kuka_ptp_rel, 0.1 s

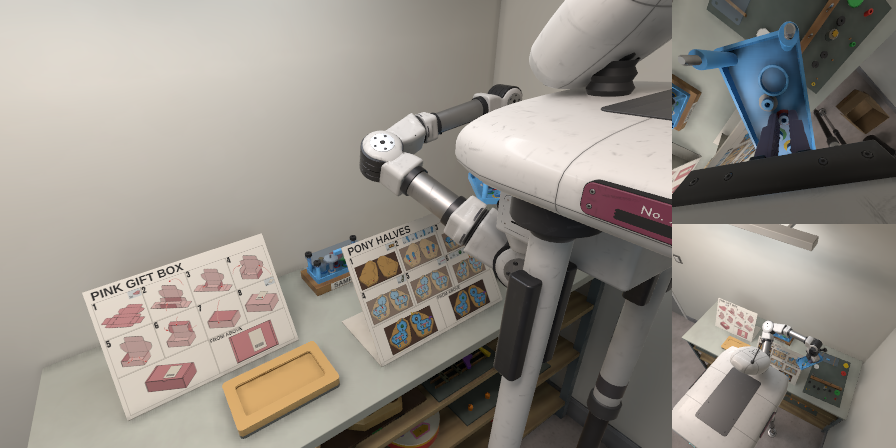R joints -28 112 68 117 61 98 -61, 545 -230 314, 1 0 -100, -56 -83 -1, 14. Torso joints 660. Base. Camera -141 544 730, 81 -35 -46, -44 -89 -9

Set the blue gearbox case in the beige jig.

PTP_REL {A1 -4.64, A2 -0.13, A3 -2.78, A4 2.00, A5 -1.86, A6 0.98, A7 -2.91}
GRIP(0.1)
